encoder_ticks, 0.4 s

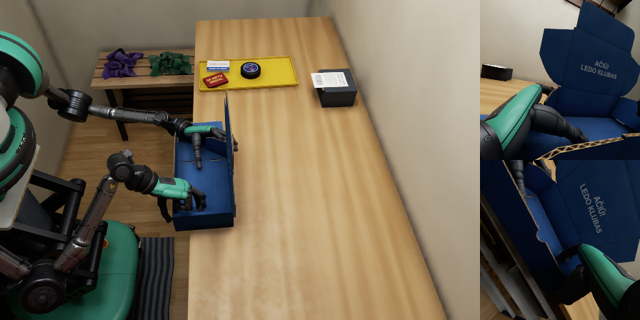R joints 35 18 -32 120 3 -97 9, 512 -118 908, 15 -32 -94, 94 34 4, 70, tips 15 7 125, 24 91 126, 7 92 125, -10 41 59, -21 41 53. L joints 19 24 -19 95 86 -15 -9, 604 87 884, 42 -81 -40, -84 -18 -50, 96, tips 39 10 122, 25 -108 123, 6 -106 125, -10 -40 66, -22 -39 60. Torso joints 231. Base. Camera 635 -650 1775, 3 63 -78, 100 -5 0
2441,2257,1684,3411,2087,939,2148,70,15,7,125,24,91,126,7,92,125,-10,41,59,-21,41,53,2259,2325,1830,3129,3026,1875,1945,96,39,10,122,25,-108,123,6,-106,125,-10,-40,66,-22,-39,60,231,0,0,2048

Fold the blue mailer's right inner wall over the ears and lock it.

2447,2319,1725,3406,2250,993,1975,77,15,2,125,24,92,126,6,92,126,-10,40,65,-22,39,59,2259,2317,1828,3117,3060,1871,1874,96,15,15,120,27,-110,122,6,-106,125,-10,-40,66,-22,-38,60,230,0,0,2048
